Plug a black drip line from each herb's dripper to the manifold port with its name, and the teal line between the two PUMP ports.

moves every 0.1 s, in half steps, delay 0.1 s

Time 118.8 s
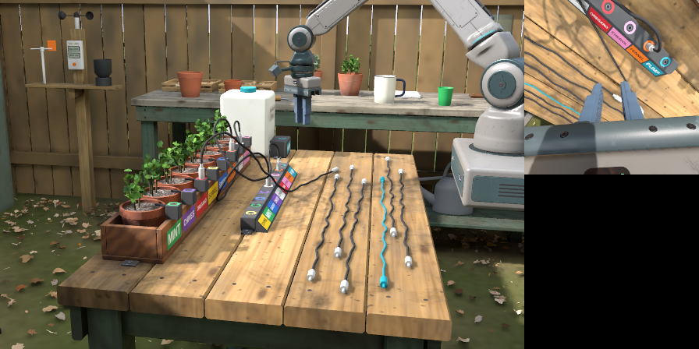C514 R528573683506600504442500582023e596467660

R542522563521476475500
R539538556524478475500
R533552548524478475500
R531558545527478475500
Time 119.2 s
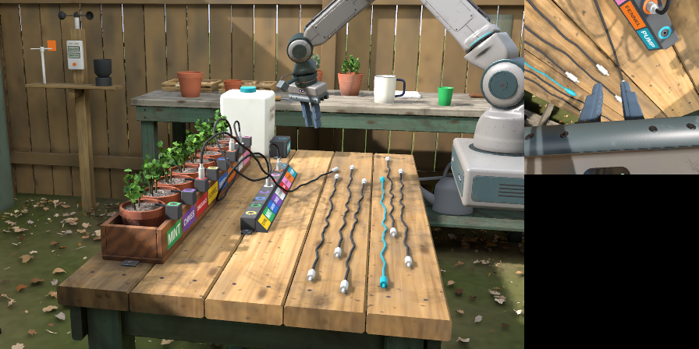C514 R537579696521595521430500571023e592470660

R529562543528480477500
R528562541528482477500
R527560543529482479500
R528562544529482479500
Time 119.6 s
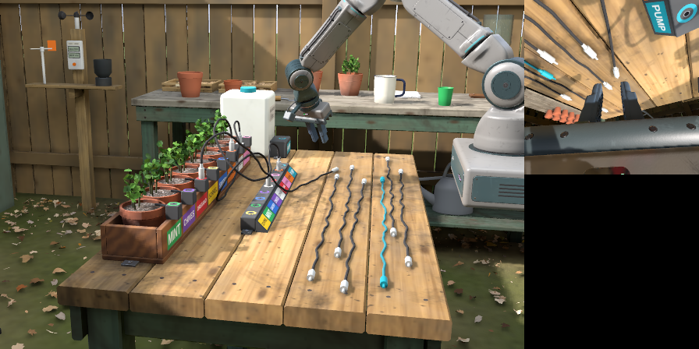C514 R543593707533583545419500559023e580480658

R529568543527486483500
R529574543522490486500
R523566535514494492500e468556507
R516550525
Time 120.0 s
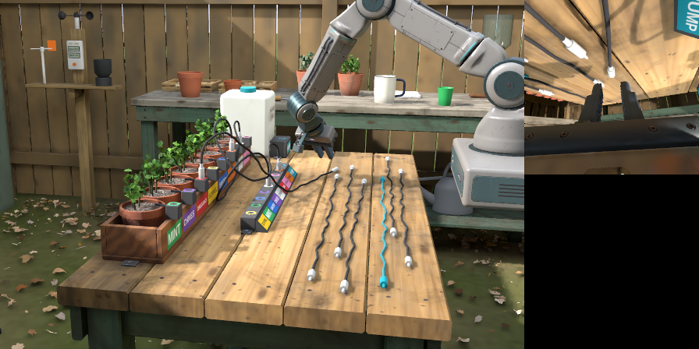C514 R549607715537571559415500553023e570492656

R510526513502498499500
R504510505
hold
hold
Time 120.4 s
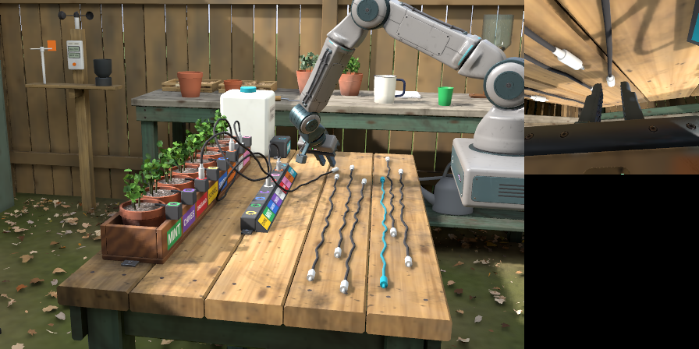C514 R550611717537571560414500552023e569495658

R511504514501502502500
R521510529
R529520539
R527526540500502500500
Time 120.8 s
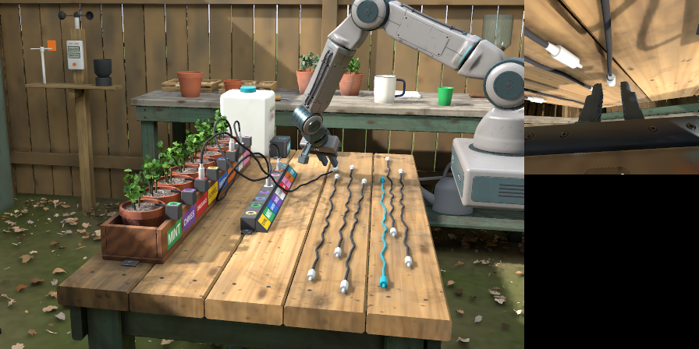C514 R553613722537571560415500553023e570497660

R521526529
R512524516
R504514505
R500506503
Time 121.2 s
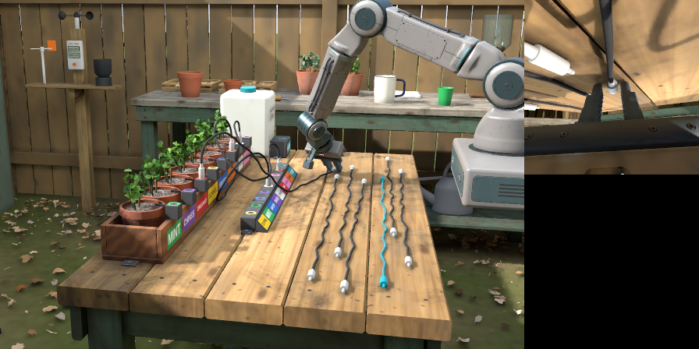C514 R556617726538571560416500553023e569500663

hold
hold
R500500500500500500477
hold
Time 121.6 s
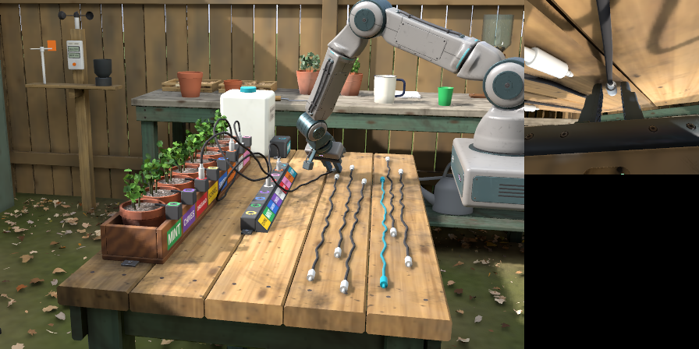C514 R556618726538571560415500553013e569501663

hold
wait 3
R499480498
R495458494498502501500
R488440487495514504500
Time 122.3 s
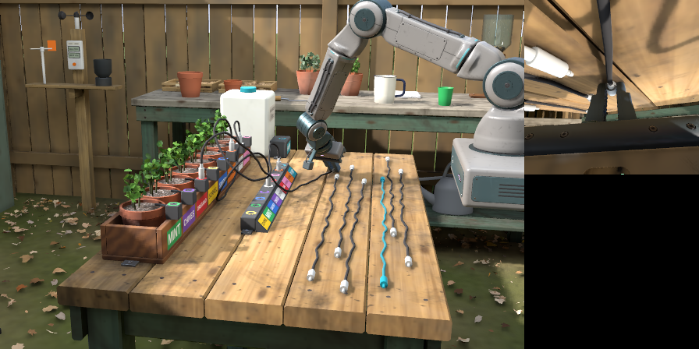C514 R556615726538571560415500553012e570497662

R480434480492526506500
R475436479487534510500
R473444477487536512500
R474452475485536514500
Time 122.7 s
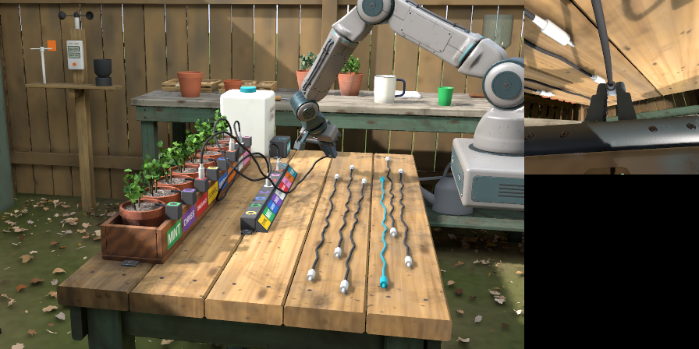C514 R552604722543575550424499566012e575492663

R470460470486534515500
R467470465488534517500
R463480460489534518500
R462488459487534520500
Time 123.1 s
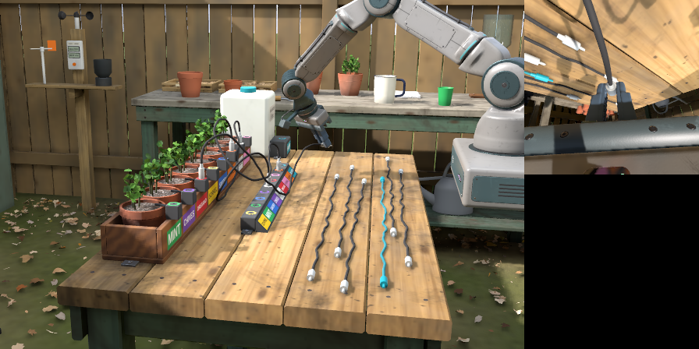C514 R545595715544585529446499584012e579488666

R463492457487532522500
R463494457489530526500
R466496458490530527500
R465496456490530527500
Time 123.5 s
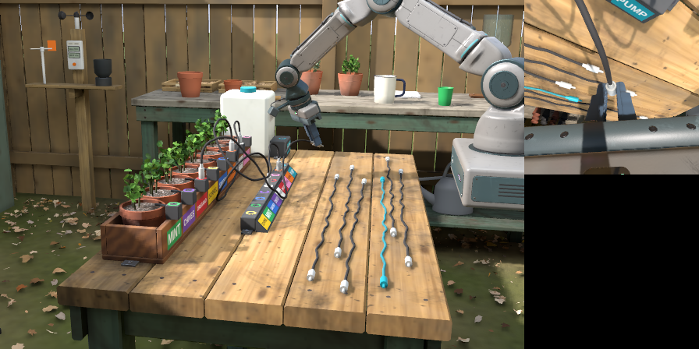C514 R539593707536592514464500593012e581487667

R466496458493528528500
R466494458494528529500
R468494457495526531500
R468494457495524534500e530466497
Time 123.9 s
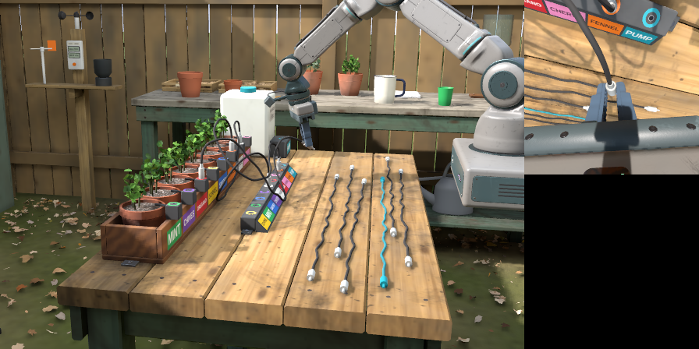C514 R532592698519598504484499599012e584482667

R469494455498524534500e531466495
R471494457499522536500
R471494454501520534500
R471494454502520536500
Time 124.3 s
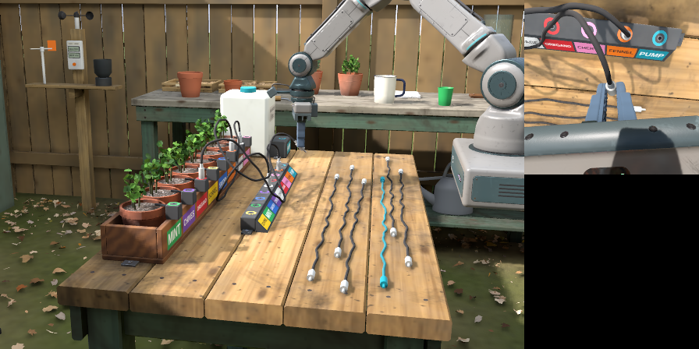C514 R525591690495600501501500600012e590475665

R472496456502520536500
R472496456505518536500
R472496456506516535500
R474498455507516537500
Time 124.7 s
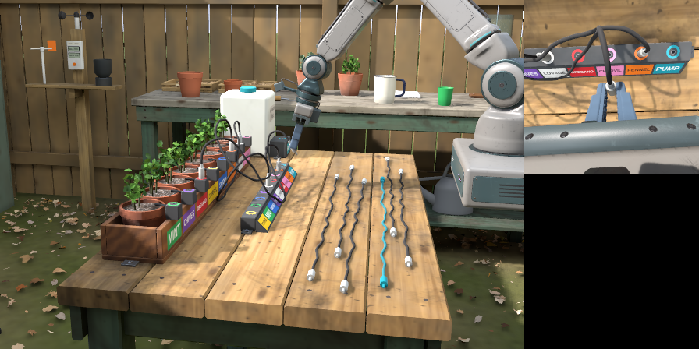C514 R519590679468595506517500599012e593468658

R475502456509516538500
R475508459509514538500
R471518464510512537500
R468534477511512534500
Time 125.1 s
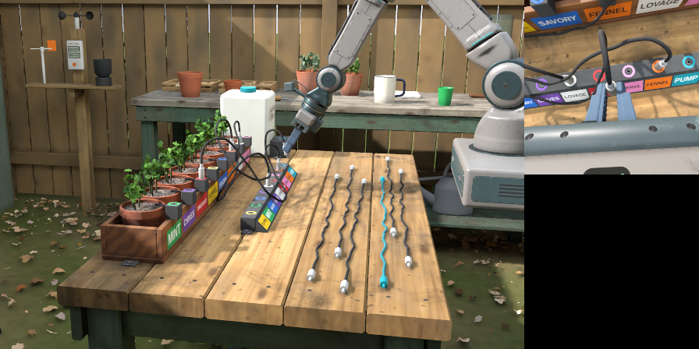C514 R514591670445582515527500596012e587468648

R463546487510510530500
R465546496507506520500
R471536501
R484520502
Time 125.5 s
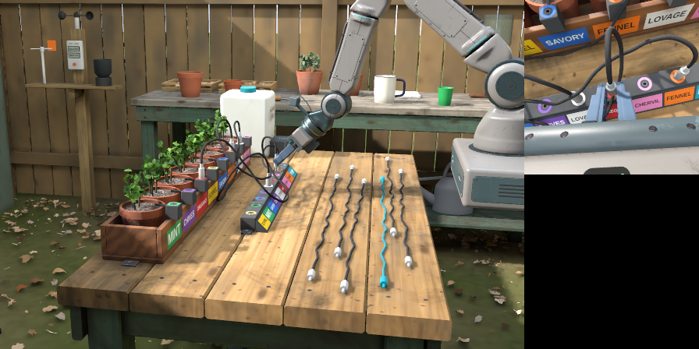C514 R508599668433571523533500594012e578475646

hold
R500500500
hold
hold
hold
